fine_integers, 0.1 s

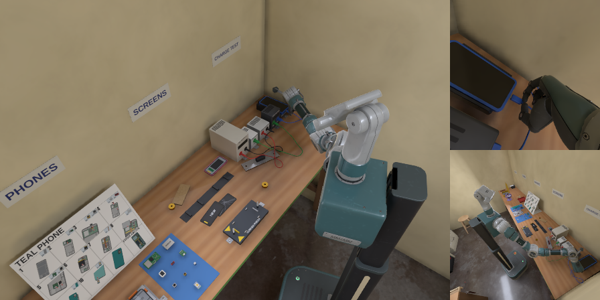R 341 -765 38, 9 4 -100, -33 -94 -6, 0, tips 17 38 107, 22 53 109, 7 44 64, -10 43 58, -22 41 53. Base. Camera 125 632 1226, 29 -63 -72, -93 -35 -7
34125,-76532,3821,-30439,5176,-1284,0,1732,3779,10654,2152,5287,10907,665,4424,6427,-1046,4253,5767,-2189,4122,5254,0,0,0

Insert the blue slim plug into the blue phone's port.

35045,-76641,4040,-30340,5568,-1474,0,2132,5979,9054,2452,3087,9007,665,4524,6427,-1064,4268,5742,-2089,4122,5154,-2,-2,-3
